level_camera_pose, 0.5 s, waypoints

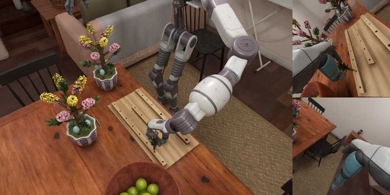R -495 751 1496, 0 100 0, -75 0 -66, 119, tips 21 -14 152, 30 130 154, 6 130 155. L 33 949 535, -16 96 -21, 79 0 -61, 22, tips 21 -27 153, 22 -86 154, 9 -54 83. Base. Camera 1866, -1 76 65, 100 1 0
R376688624500600500425500434119t500500500i500500500m500500500 L508737384484596479579500439022t500500500i500500500m500500500 B500500500

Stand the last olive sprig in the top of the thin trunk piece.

L488703411484597479579500439007t500496499i500504499
